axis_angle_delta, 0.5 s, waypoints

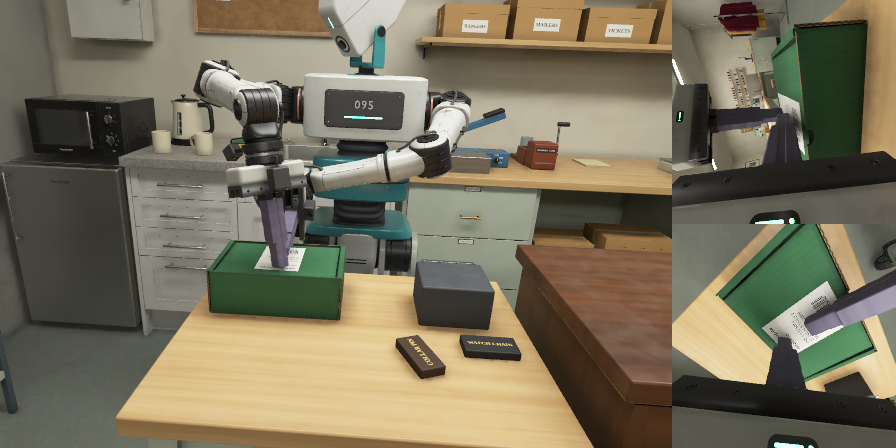R 645 -123 95, 17 17 -97, -72 69 0, 0. L 585 -128 92, 97 2 -24, -24 -1 -97, 0. Base. Camera 1373 21 417, -94 -6 -32, -8 100 3

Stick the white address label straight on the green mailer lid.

right position: 0.1 0.0 -0.7; rotation: -0.33 0.87 0.37 0.1
left position: -3.6 -0.1 -0.6; rotation: 0.01 1.00 -0.01 1.1
base: 0.0 0.0 0.0
